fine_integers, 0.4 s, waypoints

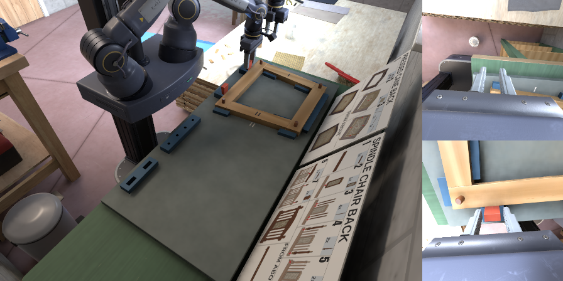R 320 298 71, 0 0 -100, -1 -100 0, 42. L 325 484 119, 0 0 -100, 100 0 0, 26. Base. Camera 752 -663 719, -37 56 -74, 84 54 0
32017,29775,7141,31383,-100,-64,4189,32527,48438,11878,22204,22200,-3,2557,0,0,0

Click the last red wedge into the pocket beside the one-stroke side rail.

31814,28865,13595,31373,-90,-55,4189,32513,48448,11871,22204,22201,2,2557,-6,-8,-2
